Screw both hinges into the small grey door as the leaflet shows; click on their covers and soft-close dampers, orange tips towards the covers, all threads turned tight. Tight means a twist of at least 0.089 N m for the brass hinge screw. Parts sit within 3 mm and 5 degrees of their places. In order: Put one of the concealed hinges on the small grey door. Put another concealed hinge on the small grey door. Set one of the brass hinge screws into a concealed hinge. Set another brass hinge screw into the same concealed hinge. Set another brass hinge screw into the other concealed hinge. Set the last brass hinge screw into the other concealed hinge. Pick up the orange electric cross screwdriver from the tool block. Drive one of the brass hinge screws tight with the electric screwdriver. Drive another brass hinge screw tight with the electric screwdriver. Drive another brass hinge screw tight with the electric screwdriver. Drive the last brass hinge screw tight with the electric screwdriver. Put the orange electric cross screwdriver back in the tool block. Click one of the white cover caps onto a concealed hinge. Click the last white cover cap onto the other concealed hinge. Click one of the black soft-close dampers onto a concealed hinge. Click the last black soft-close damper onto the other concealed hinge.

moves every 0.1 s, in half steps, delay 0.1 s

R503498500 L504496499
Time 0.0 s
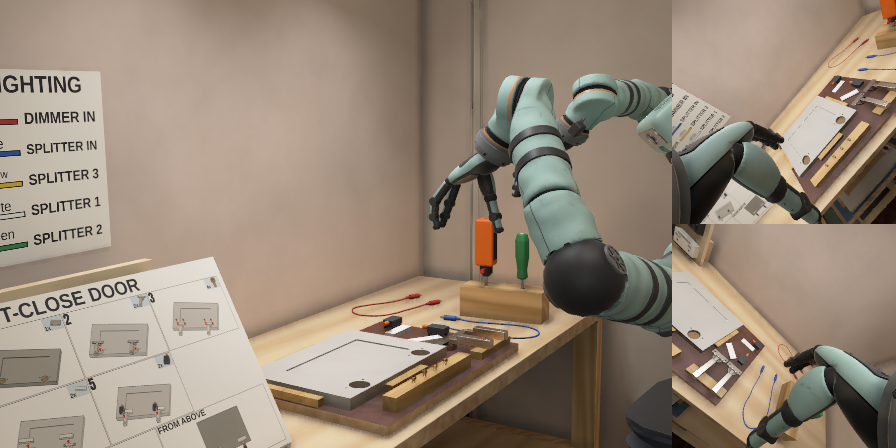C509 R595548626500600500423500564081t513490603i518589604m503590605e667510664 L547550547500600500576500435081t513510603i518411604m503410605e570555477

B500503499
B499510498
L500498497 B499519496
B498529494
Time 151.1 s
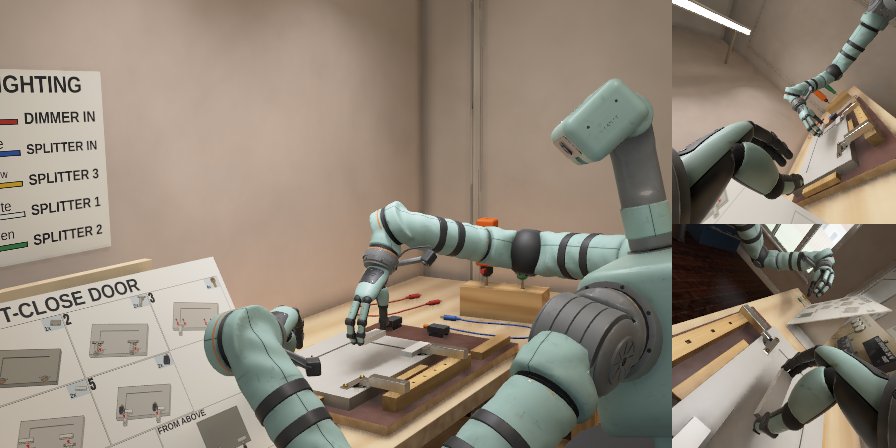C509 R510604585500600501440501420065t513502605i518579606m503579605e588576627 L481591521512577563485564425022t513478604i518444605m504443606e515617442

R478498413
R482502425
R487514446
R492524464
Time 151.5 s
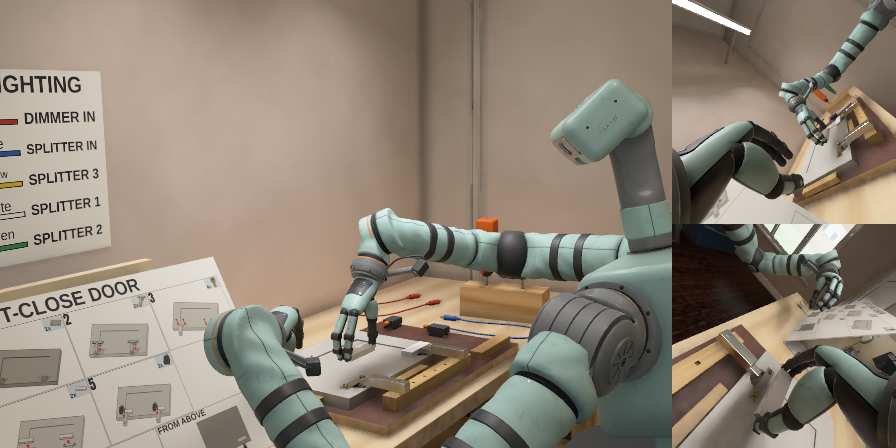C509 R506605568500600501440501420065t513502605i518579606m503579605e581576620 L481591521512577563485564425022t513478604i518444605m504443606e515616442

R499528484
R502524496
R503512500
hold
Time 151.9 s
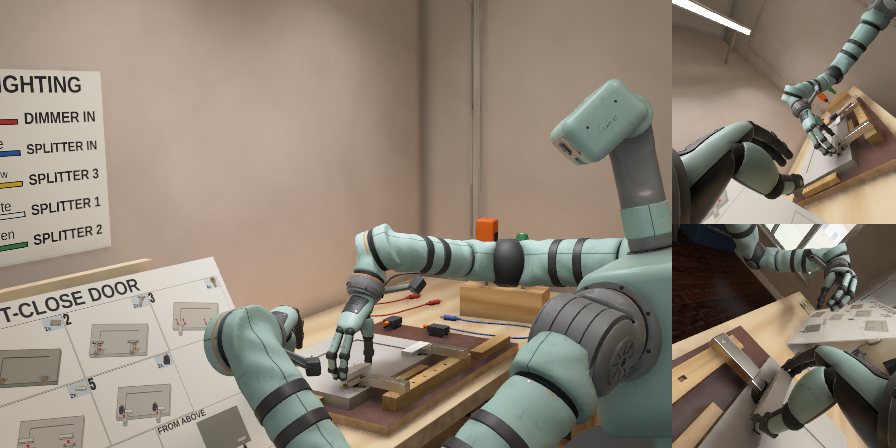C509 R504611563500600500441500420064t513502605i518579606m503579605e579580617 L481591522512577563485564425022t513478604i518444605m504443606e515617442

hold
hold
R503498500498498501500
R503500500498496501500
R504502499
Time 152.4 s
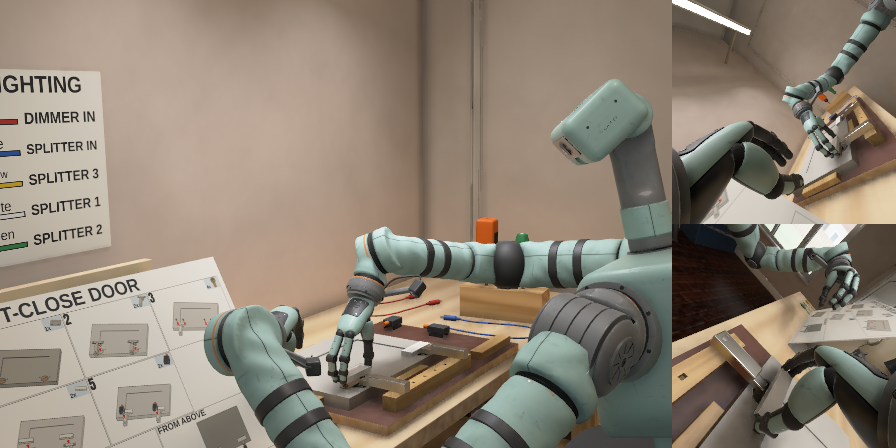C509 R504611563500600500441499419064t513502605i518579606m503579605e579581617 L481591521512577563485564425022t513478604i518444605m504443606e515617442

R504504499
R503504500
R503506500
R503506500
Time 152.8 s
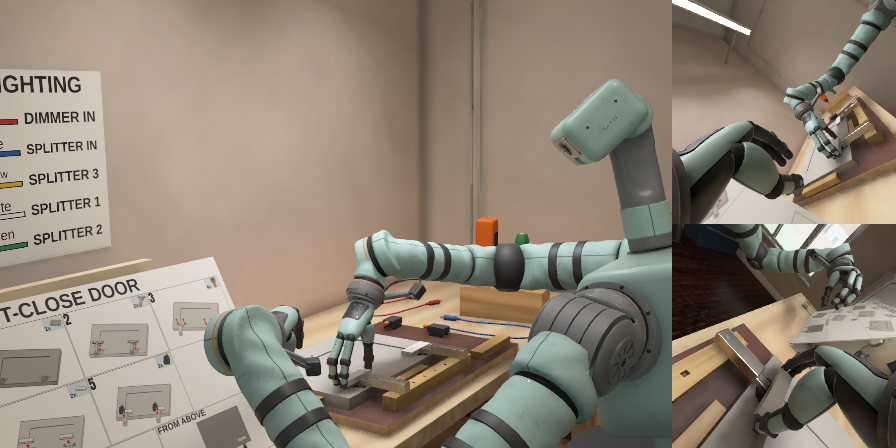C509 R504613563500600500442499419064t513502605i518579606m503579605e580581617 L481591521512577563485564425022t513478604i518444605m504443606e515617442

hold
hold
R504498499
hold
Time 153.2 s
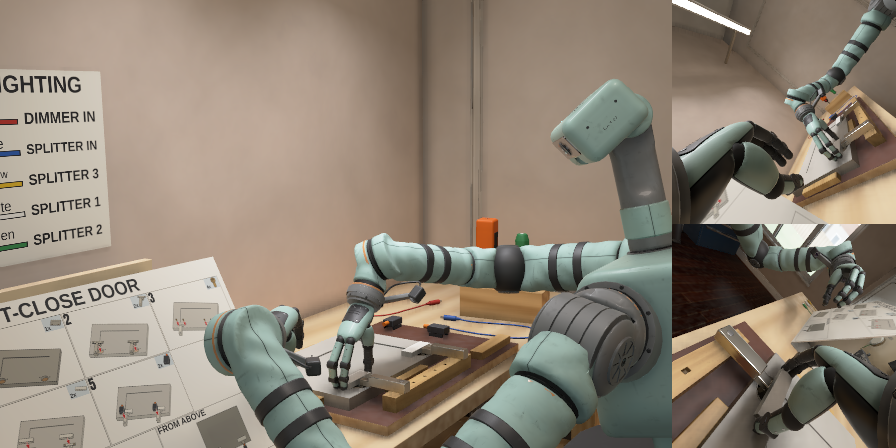C509 R504614563500600500442499419065t513502605i518578606m503579605e580582617 L481591521512577563485564425022t513478604i518444605m504443606e515617442

hold
Rt500510501i500494501m500496500
Rt500503500i500498500m500499500
Rt500499500i500501500m500501500
Rt500499500i500502500
Rt500499500i500502500m500502500
Rt500498500i500502500m500503500
Rt500495500i500504500m500505500
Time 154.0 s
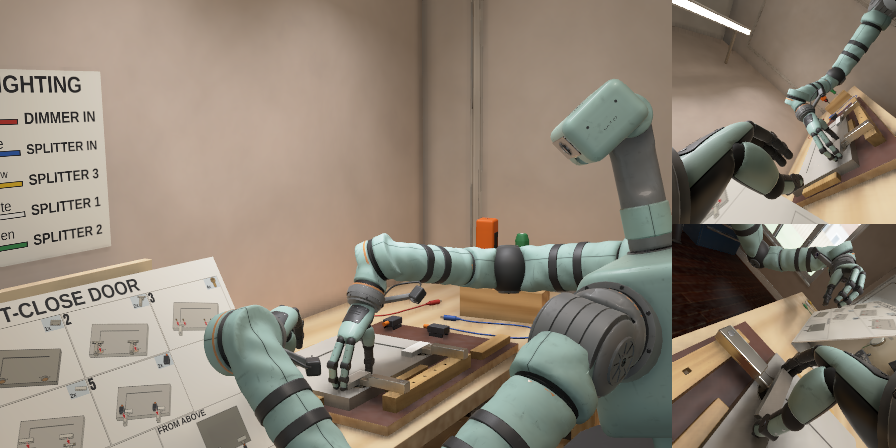C509 R504614563500600500442499419070t513499605i518581606m503581605e580582617 L481591521512577563485564425022t513478604i518444605m504443606e515617442

Rt500495500
Rt500496500m500503500
Ri500501500
hold
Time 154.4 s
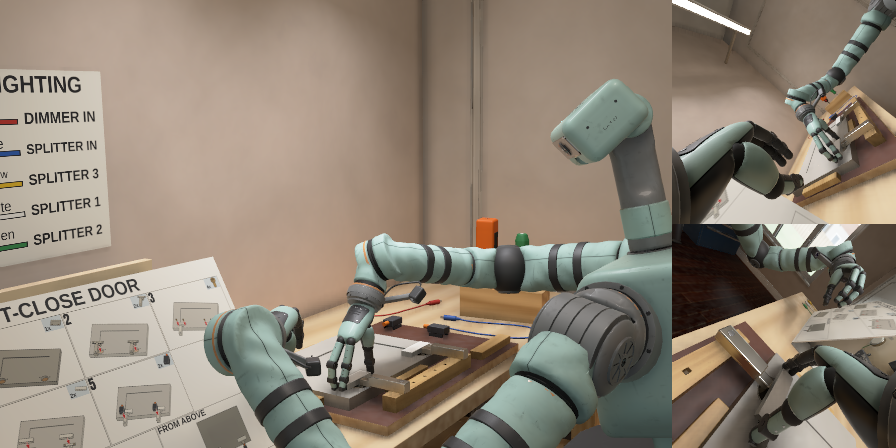C509 R504614563500600500442499419079t512493604i518585606m503585606e580582617 L481591521512577563485564425022t513478604i518444605m504443606e515617442

hold
R504486502
R506478505
R514480517
R522488528
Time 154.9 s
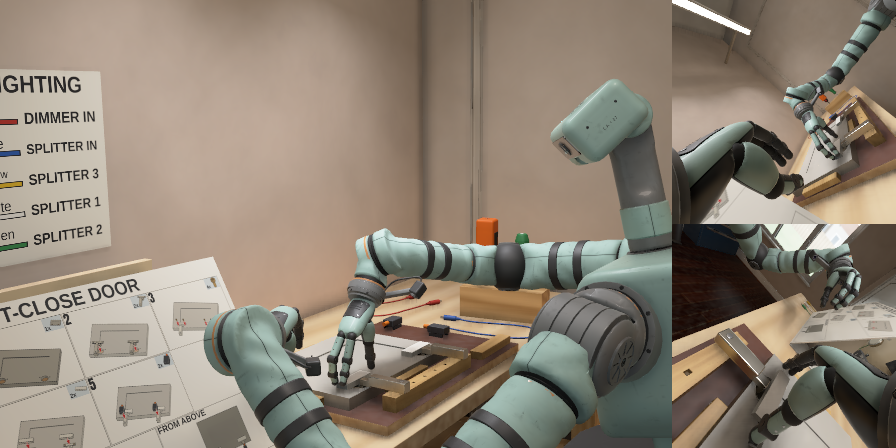C509 R505612564500600500442500419080t512493604i518585606m503585606e580581618 L481591521512577563485564425022t513478604i518444605m504443606e515617442

R525494529
R524496527
R519500523
R515504519
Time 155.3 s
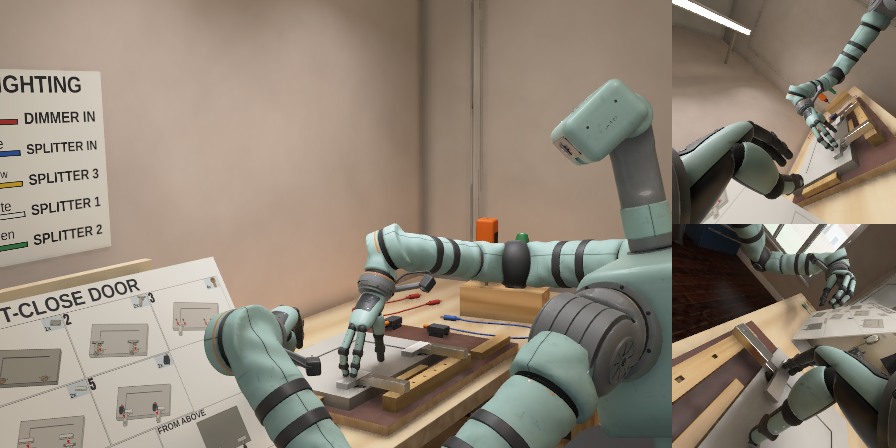C509 R509611570499600500442499419080t512493604i518585606m503585606e585581623 L481590522512577563485564425022t513478604i518444605m504443606e515617442

R511510512
R505512504
R504514502
R503516500
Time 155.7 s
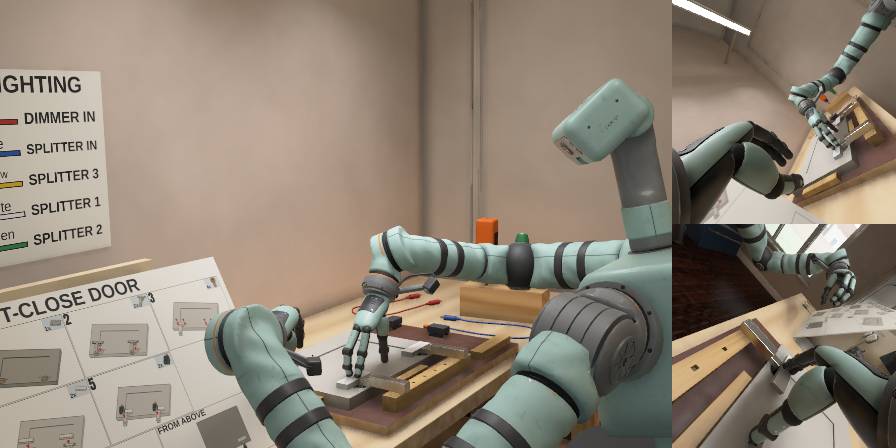C509 R511612572498600499442498419081t512493604i518585606m503587604e587583625 L481590521512577563485564425022t513478604i518444605m504443606e515617442

Rm501498501
hold
hold
R501494502t500506500i500497499m501492501
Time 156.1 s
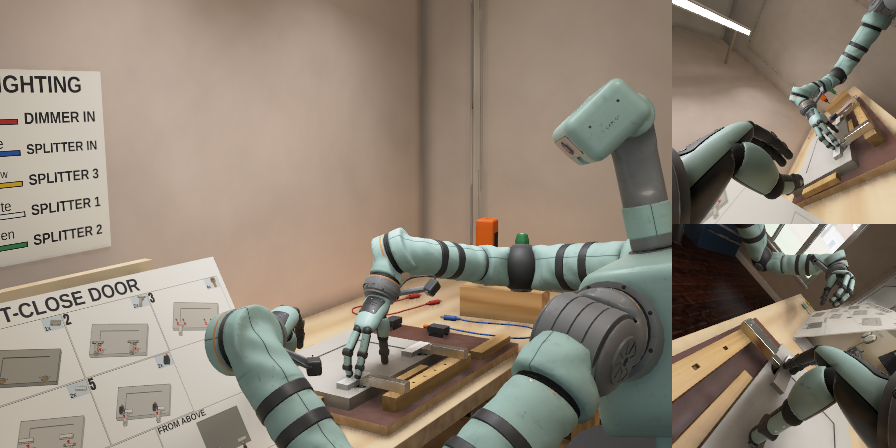C509 R511613572498600498442497419080t512493604i518585606m503587604e587584625 L481591521512577563485564425022t513478604i518444605m504443606e515617442

R503476505t500511500i500491500m501487501
R513456522t500511500i500490500m500487501
R529448545t500510500i500489500m500488501
R543464572502500499500t500511500i500489500m500488500
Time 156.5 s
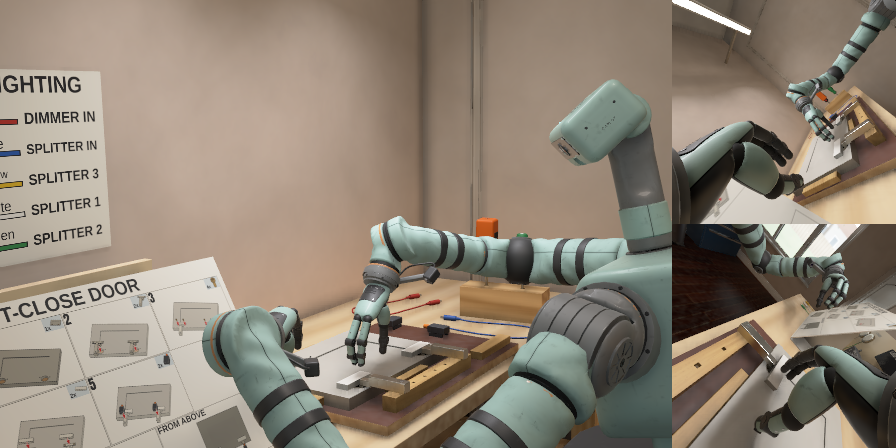C509 R512607576499600499442499419059t513504605i518576606m504574605e588580626 L481591521512577563485564425022t513478604i518444605m504443606e515617442

R551486594t500506500i500490500m500495500
R556496605i500496500m500495500
R556498607t500503500i500496500m500497500
R557498606t500503500
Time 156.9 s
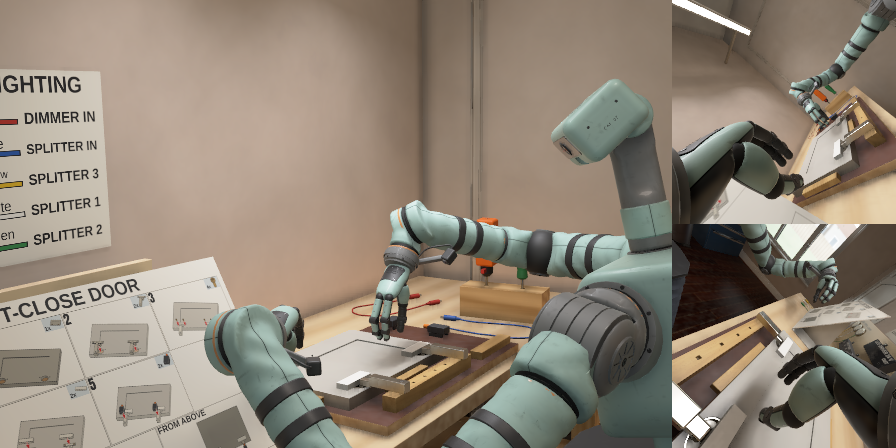C509 R523604596499600500442499419042t513511605i518566606m504566606e601578636 L481590522512577563485564425022t513478604i518444605m504443606e515617442

R557498606t500501500
R557498606t500505499i500495499m500498499
R557498606t500502500i500500499m500500499
R553498600i500501500
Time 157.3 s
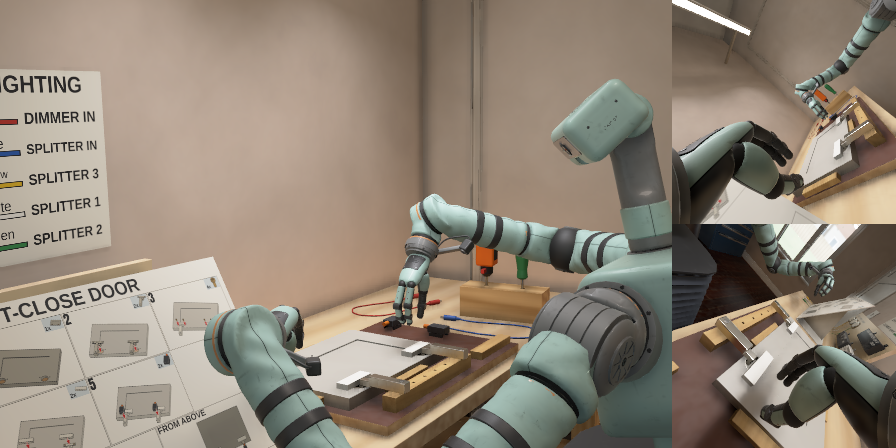C509 R537604623499600500442499419034t513516604i518561605m504563605e619578644 L481590521512577563485564425022t513478604i518444605m504443606e515617442

R549498590m500501500
R543500579502502499500
R537502567
R531506554
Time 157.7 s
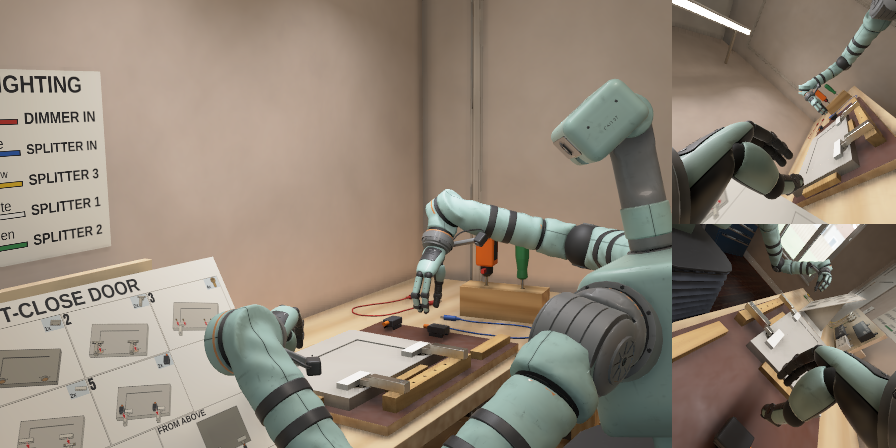C509 R545604639499600500441500419036t513515605i518564605m504564605e626577645 L481590522512577563485564425022t513478604i518444605m504443606e515617442

R523512543
R514518524
R506518508
R504510502
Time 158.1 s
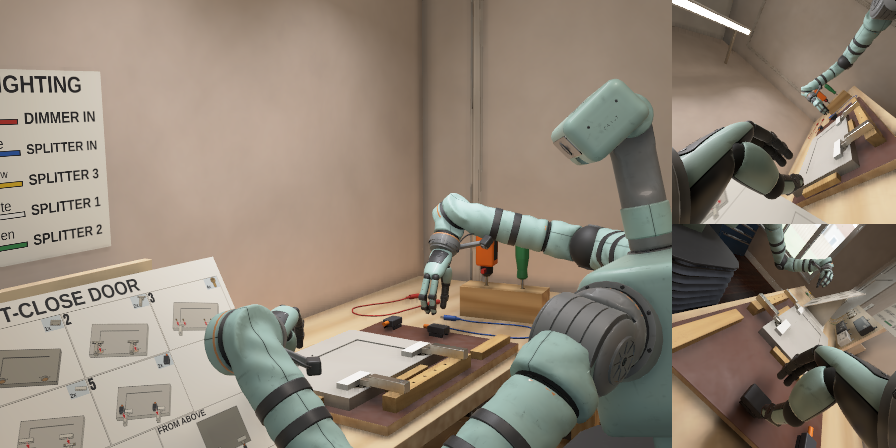C509 R549608647500600500441500419036t513515605i518564605m504564605e629578646 L481590522512577563485564425022t513478604i518444605m504443606e515617442

hold
hold
hold
R502512499500502500500
R503528498500506500500
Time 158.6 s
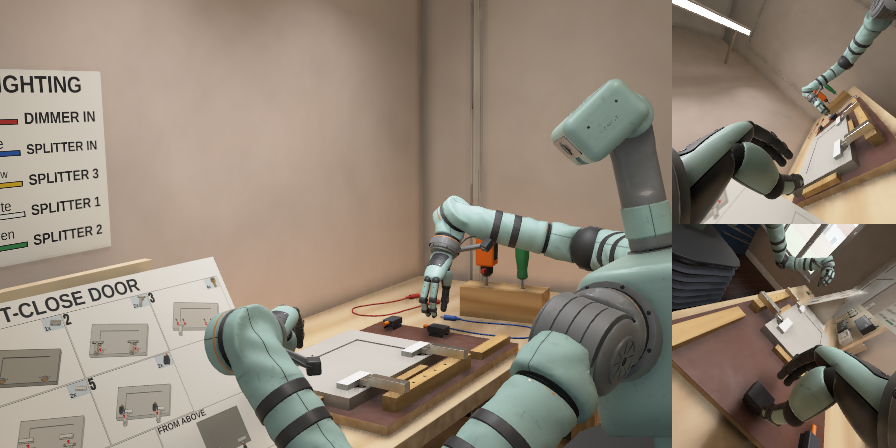C509 R549609647500600500441500419036t513515605i518564605m504564605e629579646 L481590522512577563485564425022t513478604i518444605m504443606e515617442

R506532498500506500500
R504526499
R503520500500502500500
R502514499
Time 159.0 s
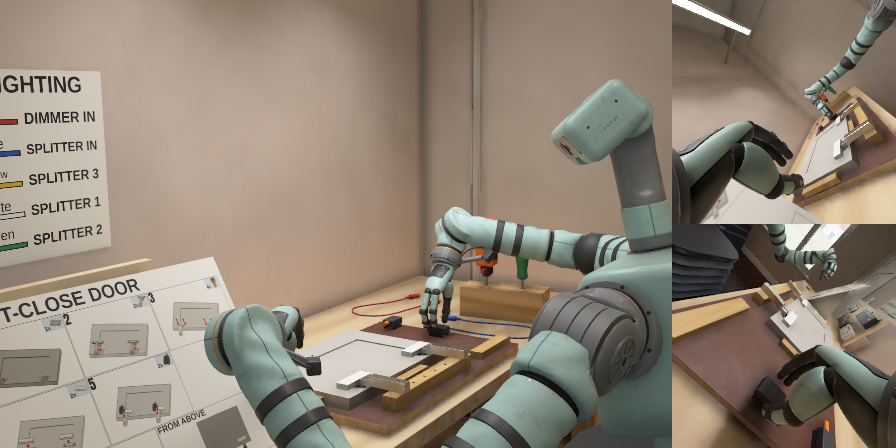C509 R550616647500600500438500421036t513515605i518564605m504564605e631583645 L481590522512577563485564425022t513478604i518444605m504443606e515617442

R503508498
hold
hold
hold
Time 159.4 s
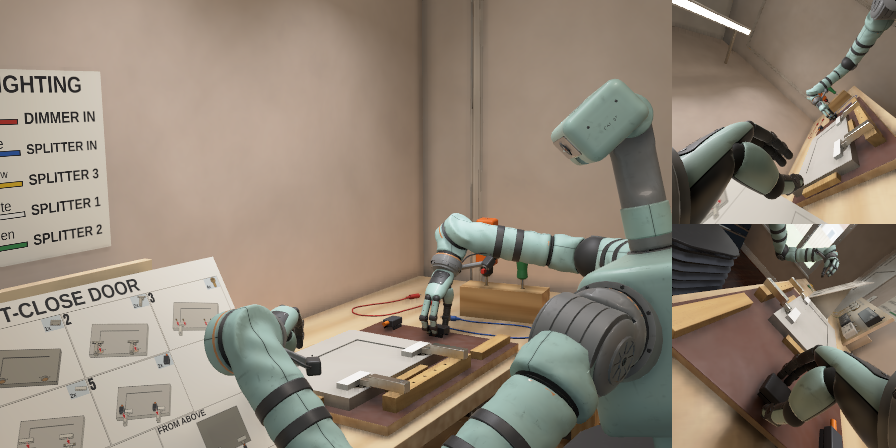C509 R550618647500600500438500421036t513515605i518564605m504564605e631584645 L481590522512577563485564425022t513478604i518444605m504443606e515617442

Rt500506500i500495500m500496501
hold
R502496499t500506500i500495500m500495500
Rt500505500i500495500m500494500
Rt500505500i500495500m500494500
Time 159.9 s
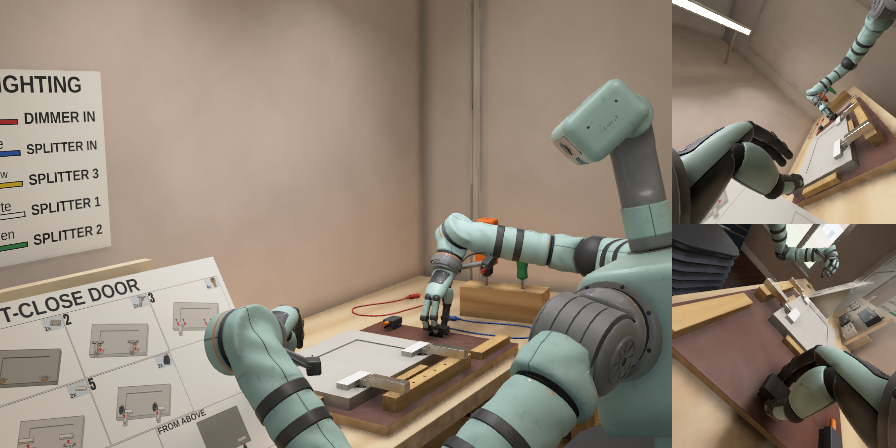C509 R550618647500600500438500422024t513522605i518558606m504558605e631584645 L481590522512577563485564425022t513478604i518444605m504443606e515617442

Rt500500499i500494500m500495500
Rt500507498i500496499m500498499
Rt502519494i500490496m500496497
Rt503530489i499485494m500493496
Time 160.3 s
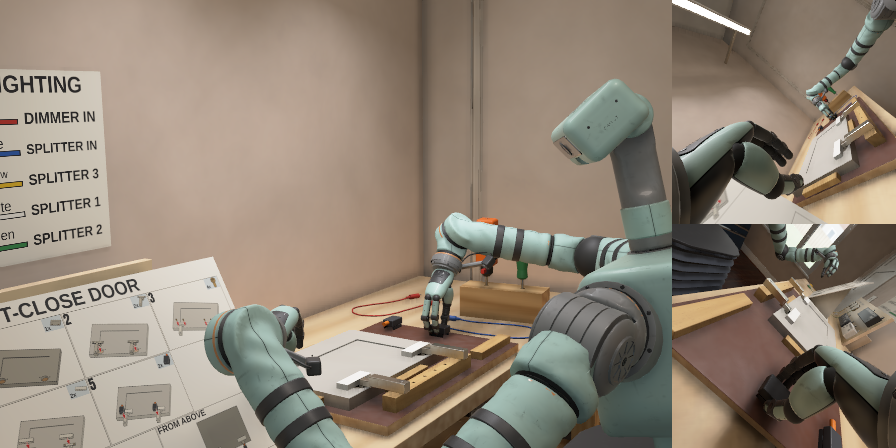C509 R550618647500600500438500421022t513521605i518555606m504556606e631584645 L481590522512577563485564425022t513478604i518444605m504443606e515617442

Rt503530488i499483493m500491496
Ri499481493
Rm500490496
hold
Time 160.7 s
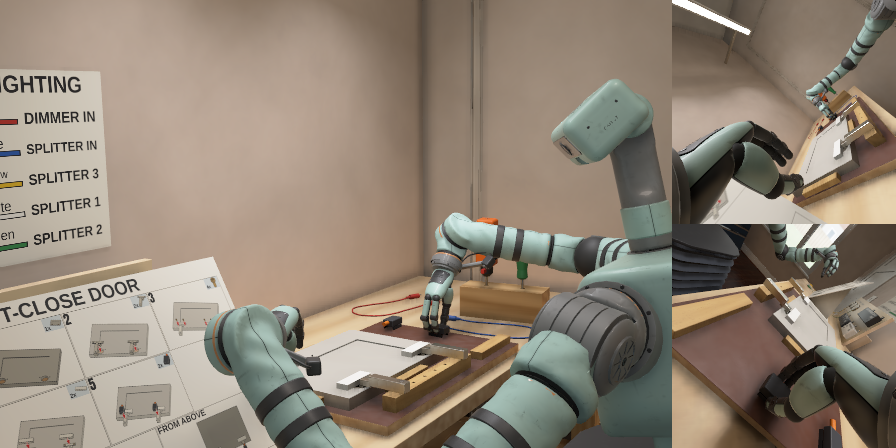C509 R550618647500600500438500421019t513524604i517556605m503556605e631584645 L481590522512577563485564425022t513478604i518444605m504443606e515617442

hold
R502478499
R502456499
R500434493
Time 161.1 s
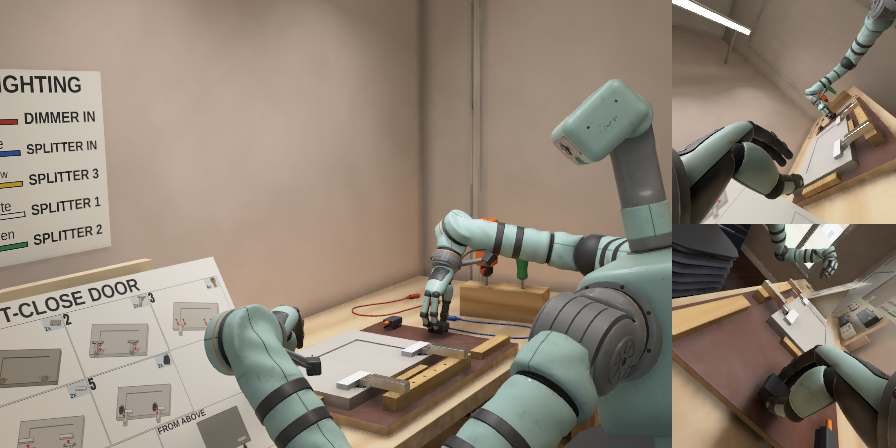C509 R550615647500600500438500422019t513524604i517556605m503556605e631583645 L481590522512577563485564425022t513478604i518444605m504443606e515617442

R495424479
R480442441
R468468403500498500500
R461486385e467496494
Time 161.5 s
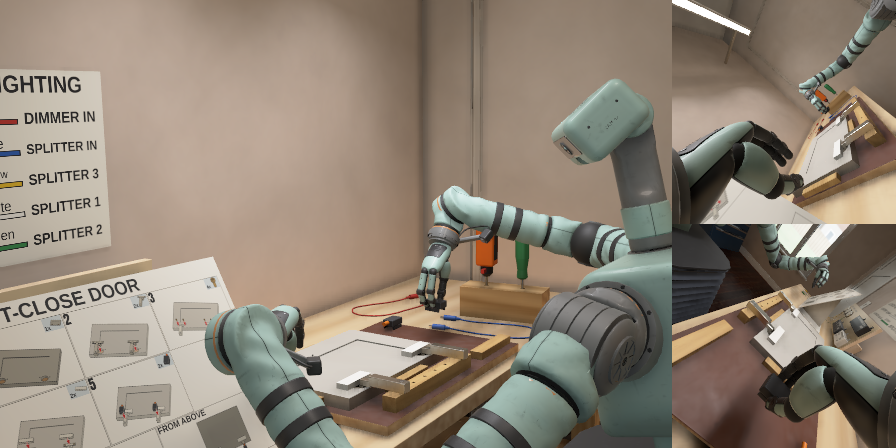C509 R546602638500600501438501421019t513524604i517556605m503556605e629576646 L481590522512577563485564425022t513478604i518444605m504443606e515617442

R460494379498498501500
R460496379
R460498379498498501500
R460498379
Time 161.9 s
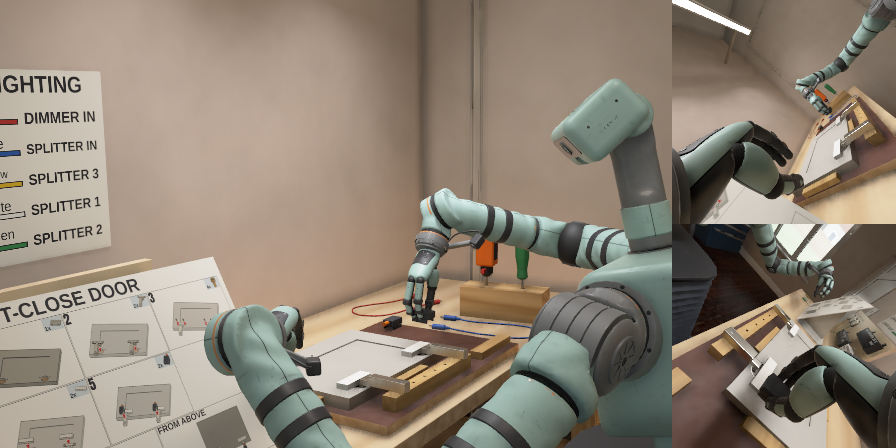C509 R537601612500600501439501421019t513524604i517556605m503556605e620576644 L481591522512577563485564425022t513478604i518444605m504443606e515616442

R460498379
R461498378498498501500
R461498378
R462498387
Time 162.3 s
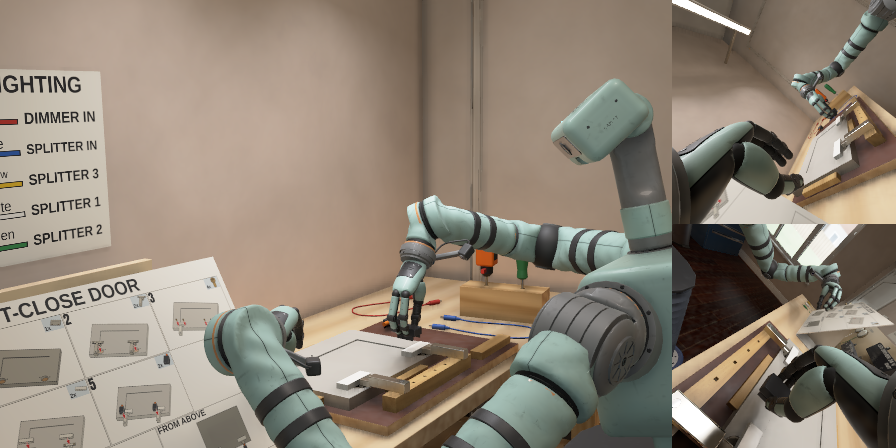C509 R527601582501600501440501420019t513524604i517556605m503556605e600575636 L481591522512577563485564425022t513478604i518444605m504443606e515616442

R467496396
R471496406500498503500
R475498420
R480504433
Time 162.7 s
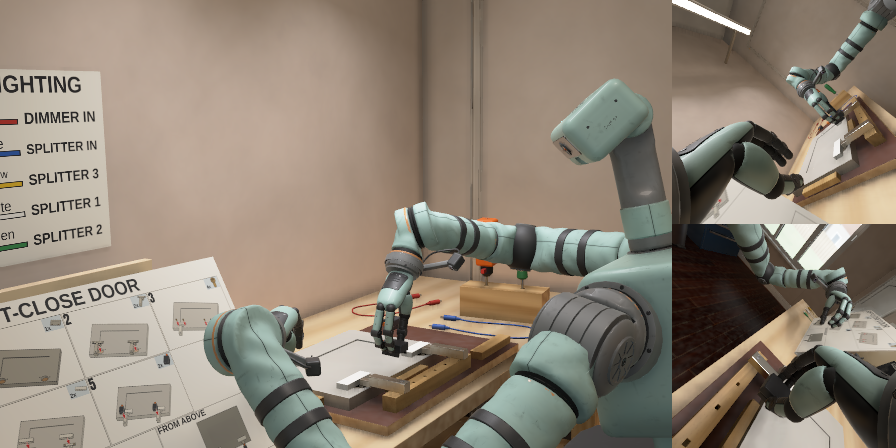C509 R520601564501600501441501419019t513524604i517556605m503556605e589574628 L481591521512577563485564425022t513478604i518444605m504443606e515616442

R485510447
R491514470498500501500t502528488
R498516487
R502512496
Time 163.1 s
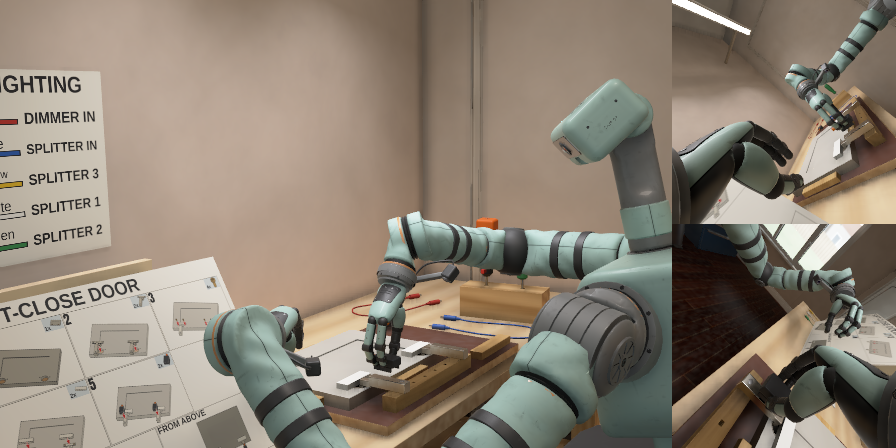C509 R516605554500600501441501419019t512524604i517556605m503556605e582575621 L481591521512577563485564425022t513478604i518444605m504443606e515616442

hold
hold
hold
R503498500498498501500
R504500502497498500500
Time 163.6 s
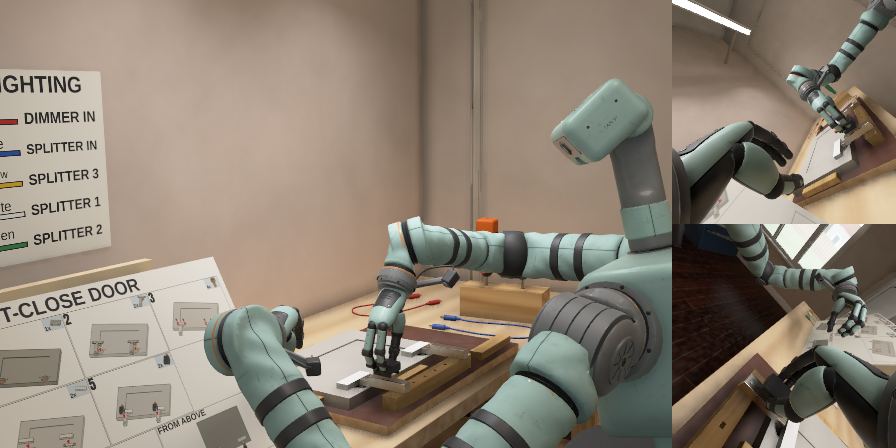C509 R516606554500600500441500419019t512524604i517556605m503556605e582576621 L481591521512577563485564425022t513478604i518444605m504443606e515616442

R504502502497498500500
R503502500
R504504499
R504506499
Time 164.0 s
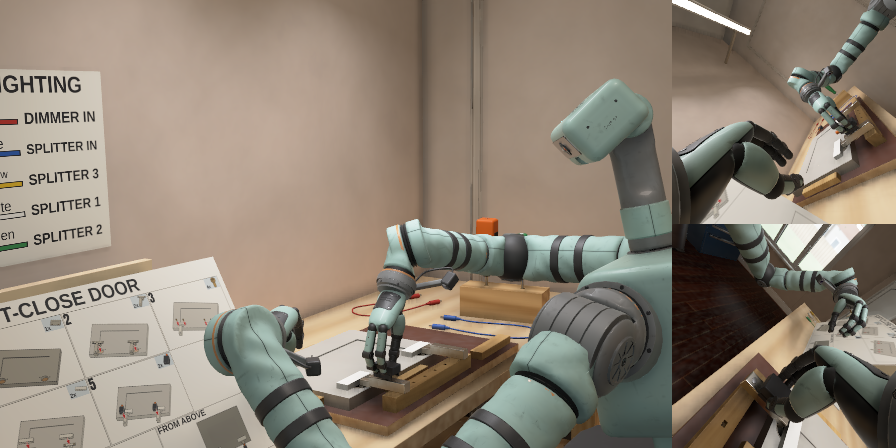C509 R517607554500600499442499418019t512524604i517556605m503556605e583578621 L481591521512577563485564425022t513478604i518444605m504443606e515616442

R503506500
R503506500
R503508500
R503508500
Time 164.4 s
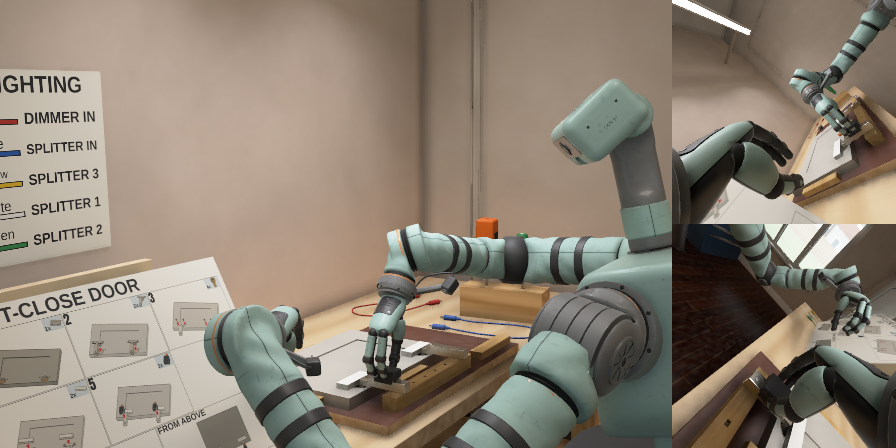C509 R517609554500600499442499418019t512524604i517556605m503556605e583579621 L481590521512577563485564425022t513478604i518444605m504443606e515616442

R503508500
R503510500
R503512500
R503514500
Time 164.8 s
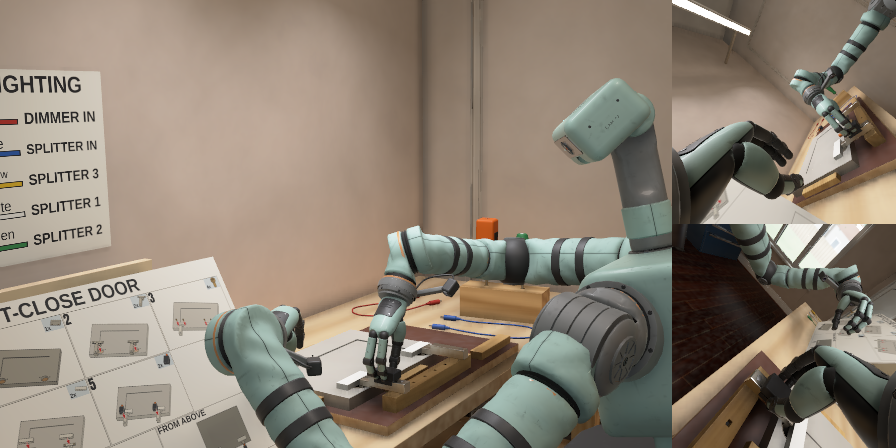C509 R517609554500600499442499418019t512524604i517555605m503556604e583579621 L481590521512577563485564425022t513478604i518444605m504443606e515616442

R503516500
hold
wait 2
R503508500t502515496i500490498m501495499
R503504500t500501500i500500501m500499500
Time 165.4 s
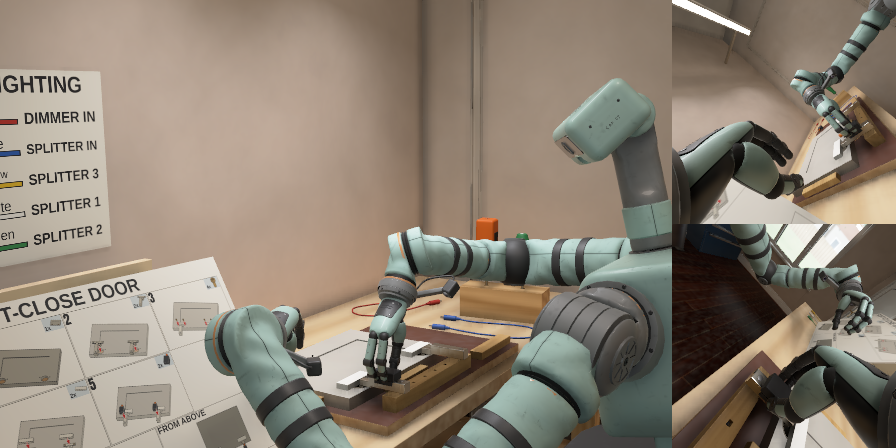C509 R517609554500600499442499418019t512524604i517555605m503556604e583579621 L481591521512577563485564425022t513478604i518444605m504443606e515617442

R503504500t500499500i500501500m500501500
Rt500499500i500501500m500502500
Rt500499500i500502500m500502500
Rt500498500i500503500m500503500
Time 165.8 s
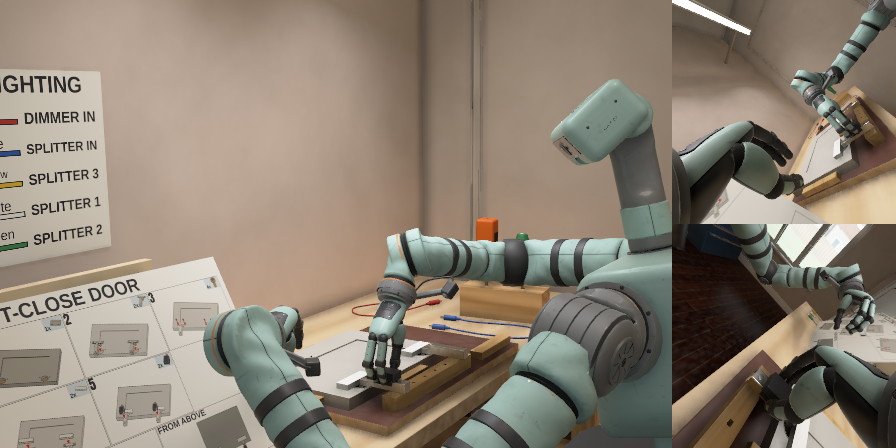C509 R517610554500600499442499418024t512521604i517558606m503558605e583580621 L481591522512577563485564425022t513478604i518444605m504443606e515617442

Rt500492499i500508499m500507500
R503496500t501493500i501506500m500505501
Rt501496500i501503500
hold
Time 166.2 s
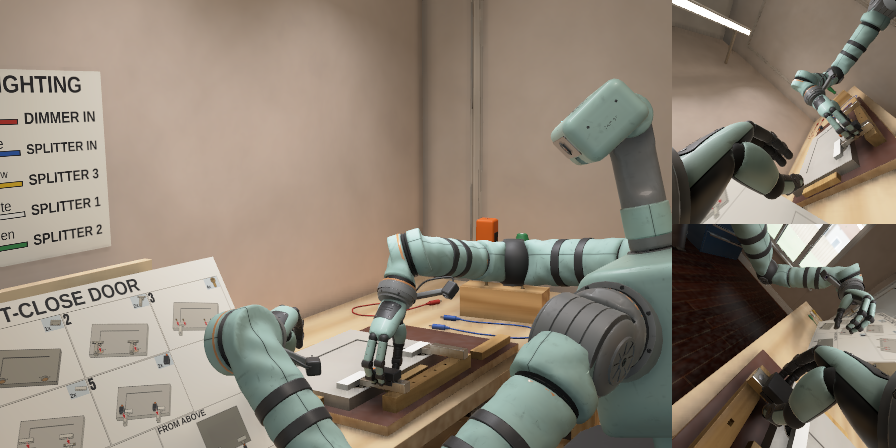C509 R517610554500600499442499418037t512515604i517564605m503564606e583580621 L481590521512577563485564425022t513478604i518444605m504443606e515616442

R503494500m501500500
R503480505500502500500
R504468512500506500500
R506468537500516500500
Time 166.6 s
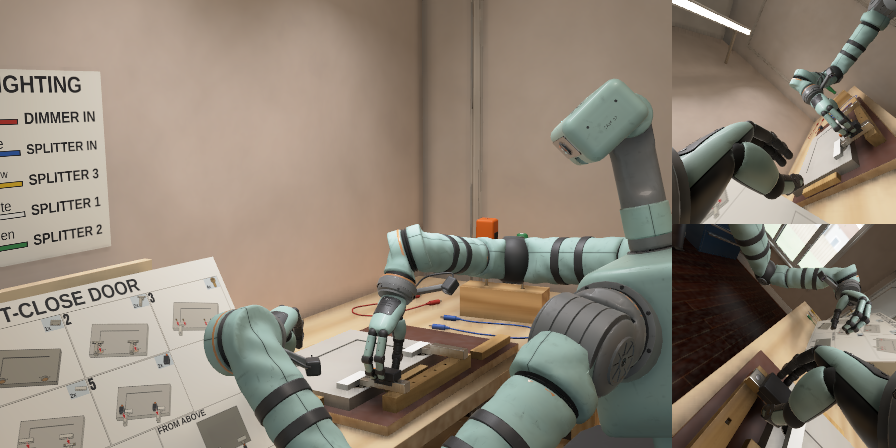C509 R517608555500600499441499419036t512515604i518564605m504564606e583579622 L481590521512577563485564425022t513478604i518444605m504443606e515616442

R510476566500526500500
R513486591500538500500
R514494607500546500500
R513498613500548500500
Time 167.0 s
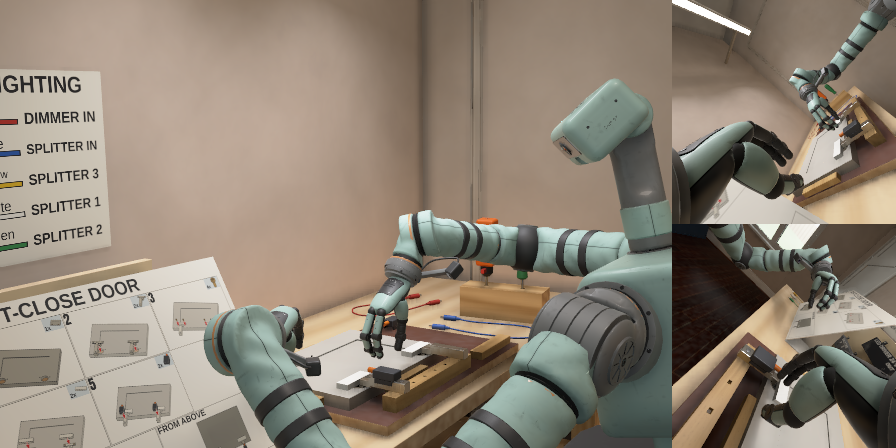C509 R519604574500600499421499439036t512515604i518564605m504564606e595574632 L481590522512577563485564425022t513478604i518444605m504443606e515617442

R513498616502548499500
R514498617502548499500
R513496616502548499500
R513496616502550499500
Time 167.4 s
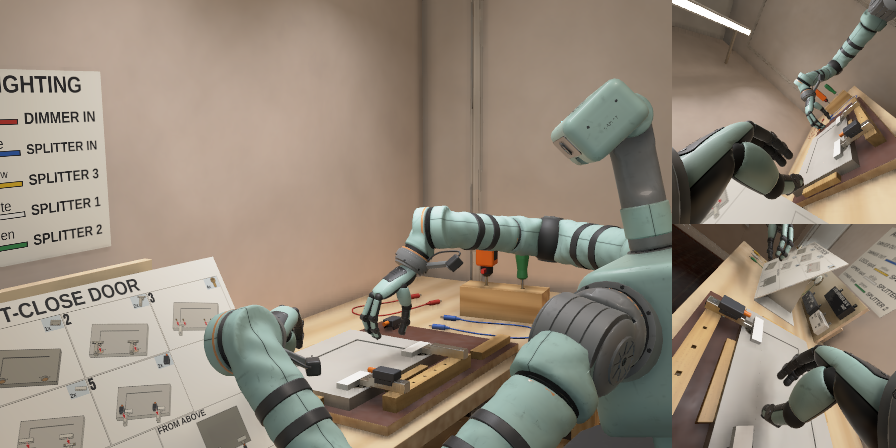C509 R521604596500600499406499467036t512515604i518564605m504564606e605572639 L481590521512577563485564425022t513478604i518444605m504443606e515617442

R514498617502550499500
R514498617503548500500
R513498616503548500500
R514498615500548500500
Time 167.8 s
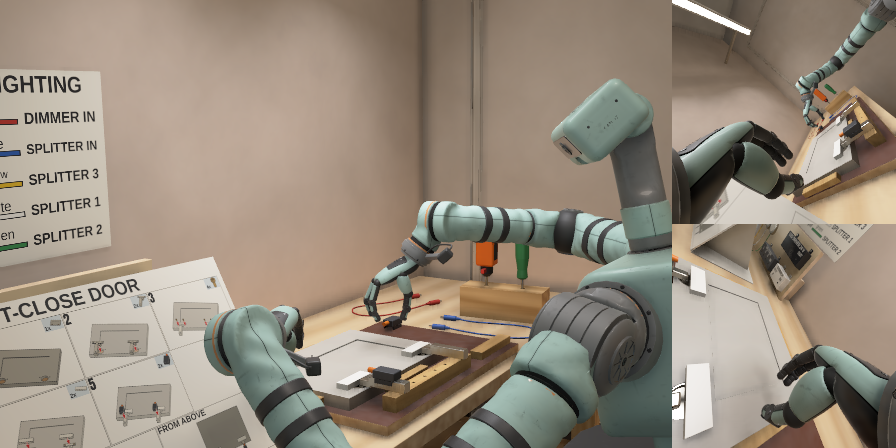C509 R523604622500600499400500504036t512515604i518564605m504564606e616569643 L481590522512577563485564425022t513478604i518444605m504443606e515617442

R513498613500548500500
R512496604503546500500
R509496594503540500500
R510498584503536500500
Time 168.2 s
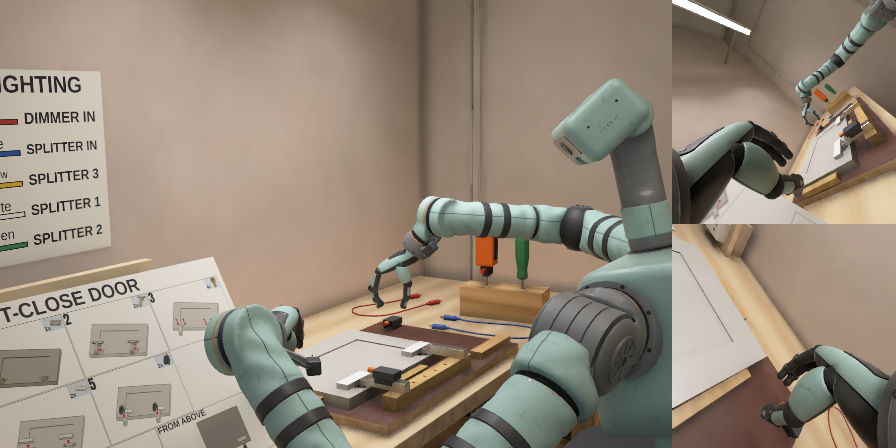C509 R526604647500600499408500539036t512515604i518564605m504564606e621568644 L481590522512577563485564425022t513478604i518444605m504443606e515617442

R509500572503532500500
R507506559503524500500
R505512543502518499500
R503516525502512499500
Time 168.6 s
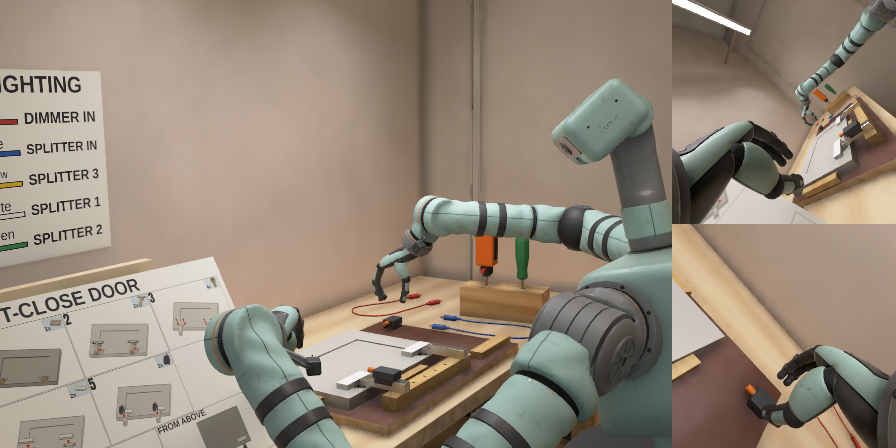C509 R527605662500600500418500558036t512515604i518564605m504564606e621568644 L481590522512577563485564425022t513478604i518444605m504443606e515616442

R501518509
hold
R503502498
hold
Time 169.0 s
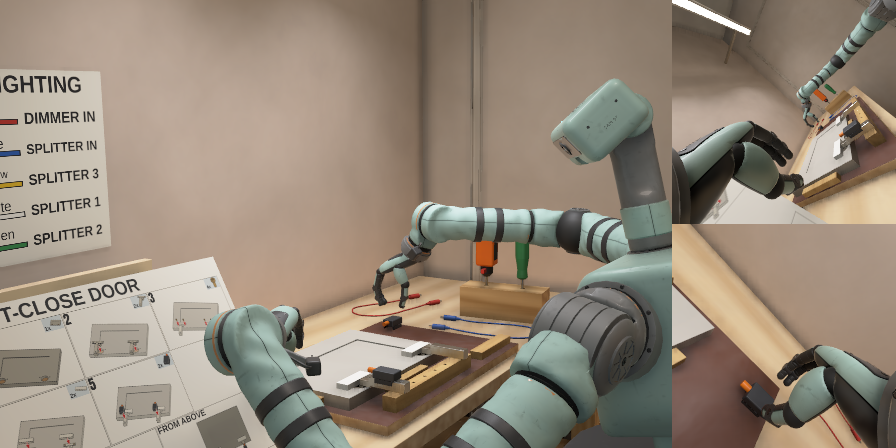C509 R527609664500600500421500561036t512515604i518564605m504564606e621569644 L481590522512577563485564425022t513478604i518444605m504443606e515616442

hold
R500512497
R502526496500498500500
R502530496
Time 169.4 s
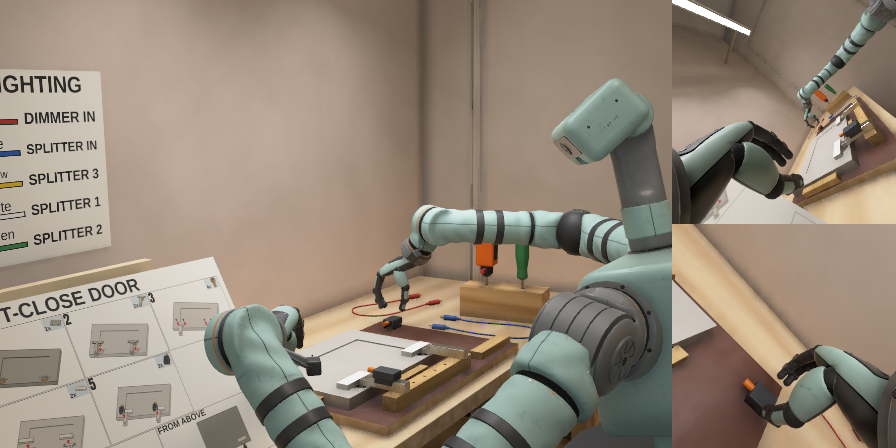C509 R527611664500600500420500560036t512515604i518564605m504564606e621570644 L481590522512577563485564425022t513478604i518444605m504443606e515616442

R503528498
R503522498
R502514499
hold
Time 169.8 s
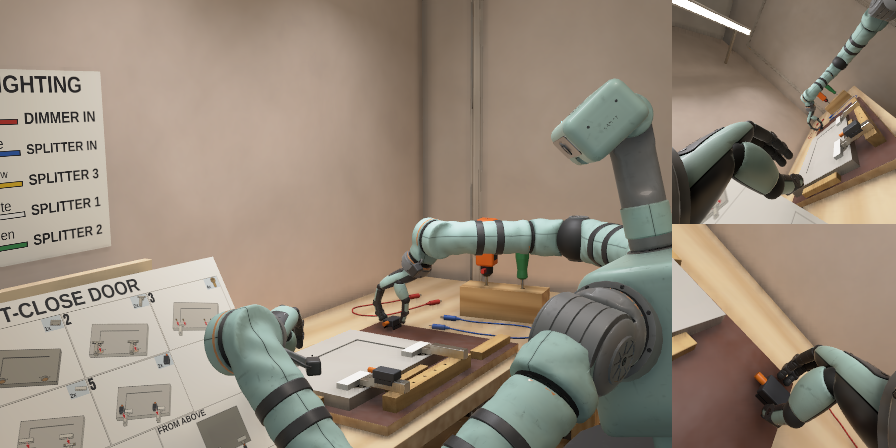C509 R527617663500600500420500560036t512515604i518564605m504564606e621573644 L481590522512577563485564425022t513478604i518444605m504443606e515616442

hold
hold
Rt500505500i500495500m500494500
hold
Ri500495500m500494500
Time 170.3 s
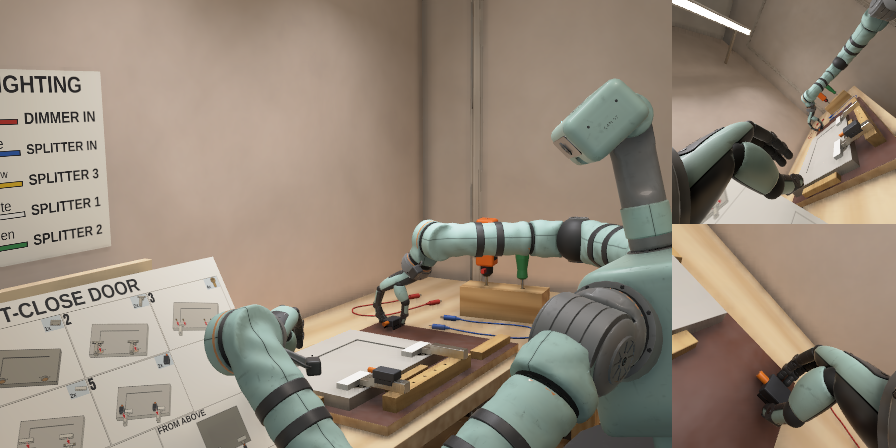C509 R527618663500600500420500560029t513518604i518560605m504560606e621573644 L481590522512577563485564425022t513478604i518444605m504443606e515616442

Rt500504500i500495500m500494500
Rt500504500i500495500m500494500
Rt500504500i500495500m500494500
Rt500501500i500498500m500498499
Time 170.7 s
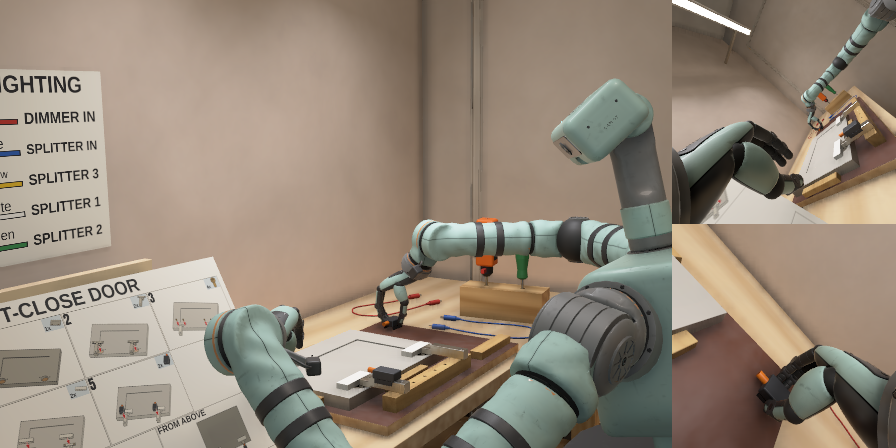C509 R527618663500600500420500560023t513520605i518556606m504555606e621573644 L481590522512577563485564425022t513478604i518444605m504443606e515617442

Rt501511497i500493498m500496498
Rt502523492i499487495m500493496
Rt503530488i499482493m500490496
Rm500490496
